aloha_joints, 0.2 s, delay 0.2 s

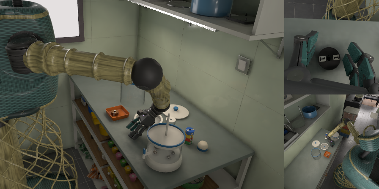R joints 96 41 45 100 -52 -73 -133, 549 -230 35, -66 10 -74, 16 99 0, 66. Torso joints 777. Base. Camera 162 -1319 884, 33 82 -47, 94 -33 7
[1.683, 0.710, 0.780, 1.748, -0.911, -1.269, -2.325, 0.59, 0.777, 0.000, 0.000, 0.000]

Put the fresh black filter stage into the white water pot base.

[1.682, 0.708, 0.780, 1.747, -0.909, -1.269, -2.326, 0.06, 0.777, 0.000, 0.000, 0.000]
